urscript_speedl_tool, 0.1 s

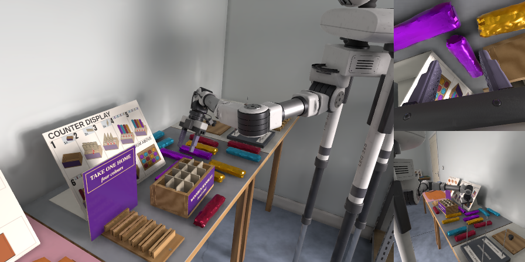R -29 543 1064, -31 89 -33, 77 2 -64, 55. Base. Camera 633, 1 40 91, 100 -3 0

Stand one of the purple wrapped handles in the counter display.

speedl(in_tool([-0.024, -0.025, -0.003, -0.43, -0.17, -0.58]), a=5)
rq_move(128)
set_base([0.000, 0.000, 0.00])
